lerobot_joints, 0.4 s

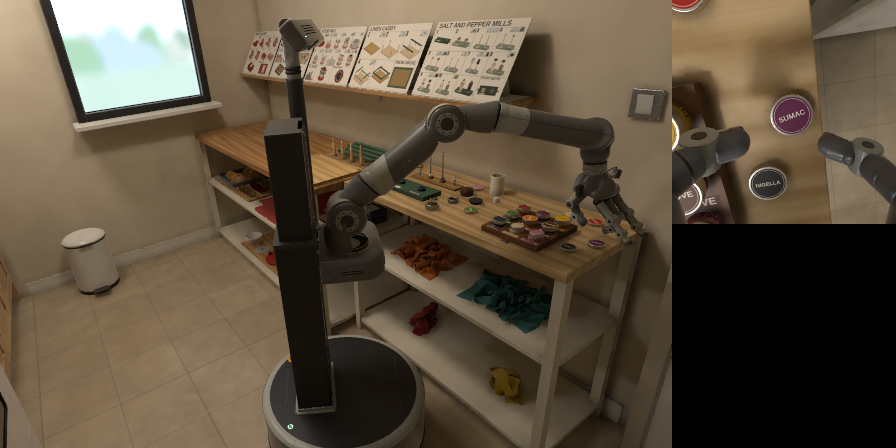R joints 2 44 -13 60 -13 81 34, 780 -105 60, 15 -2 -99, 33 -94 7, 54, tips 0 -39 162, 30 123 158, 0 37 164, -30 124 157. Torso joints 566. Base. Camera 2 -1243 675, 2 91 -42, 100 -5 -8
{"j1.pos": 1.8, "j2.pos": 43.6, "j3.pos": -12.7, "j4.pos": 60.4, "j5.pos": -12.8, "j6.pos": 80.5, "j7.pos": 34.2, "grip.pos": 35, "thumb_x.pos": 0.0, "thumb_y.pos": -39.4, "thumb_z.pos": 162.0, "index_x.pos": 30.3, "index_y.pos": 123.1, "index_z.pos": 158.5, "middle_x.pos": 0.0, "middle_y.pos": 37.5, "middle_z.pos": 163.8, "ring_x.pos": -30.3, "ring_y.pos": 124.4, "ring_z.pos": 157.0, "t1.pos": 565.6, "forward.pos": 0.0, "left.pos": 0.0, "turn_left.pos": 0.0}

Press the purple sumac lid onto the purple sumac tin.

{"j1.pos": 3.5, "j2.pos": 46.6, "j3.pos": -11.4, "j4.pos": 57.9, "j5.pos": -12.5, "j6.pos": 80.0, "j7.pos": 29.9, "grip.pos": 35, "thumb_x.pos": 0.0, "thumb_y.pos": -38.8, "thumb_z.pos": 161.7, "index_x.pos": 30.3, "index_y.pos": 125.4, "index_z.pos": 156.9, "middle_x.pos": 0.0, "middle_y.pos": 37.6, "middle_z.pos": 163.7, "ring_x.pos": -30.3, "ring_y.pos": 124.5, "ring_z.pos": 156.9, "t1.pos": 565.7, "forward.pos": 0.0, "left.pos": 0.0, "turn_left.pos": 0.0}
